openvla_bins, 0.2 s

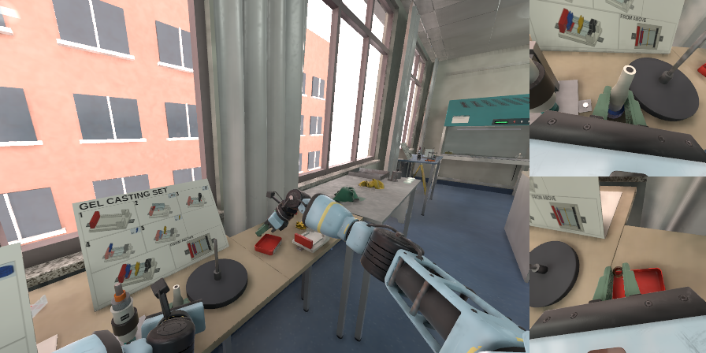R -17 217 751, -66 64 40, 34 -23 91, 18. L -217 327 476, -35 26 90, 92 -9 38, 24. Base. Camera 1330, 0 -97 -24

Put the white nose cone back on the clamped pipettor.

128 128 128 128 128 128 1 128 126 127 128 128 128 0 128 128 128
